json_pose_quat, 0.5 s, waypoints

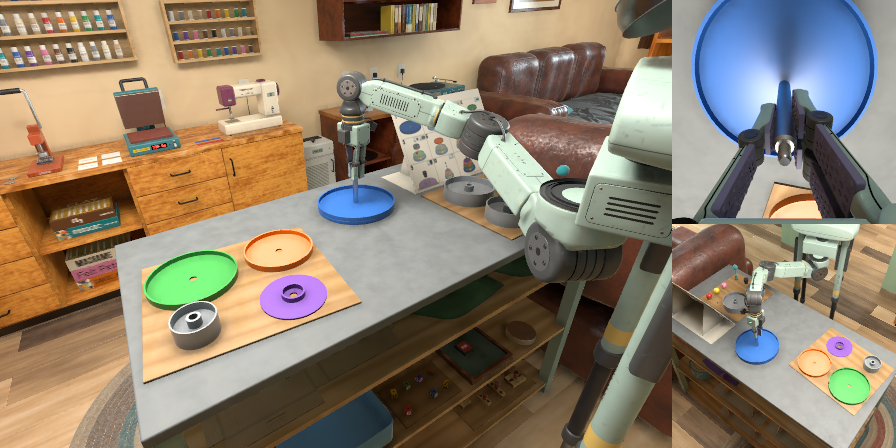R 813 -186 117, 0 0 -100, -98 21 0, 14. Base. Camera 203 660 521, 56 -68 -48, -79 -61 -6
{"arm": {"position": [0.813, -0.186, 0.117], "rotation": [0.002, -0.628, 0.779, 0.000], "gripper": 0.014}, "base": [0.000, 0.000, 0.000]}

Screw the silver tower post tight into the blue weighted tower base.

{"arm": {"position": [0.812, -0.186, 0.117], "rotation": [-0.002, -0.131, 0.991, 0.001], "gripper": 0.000}}
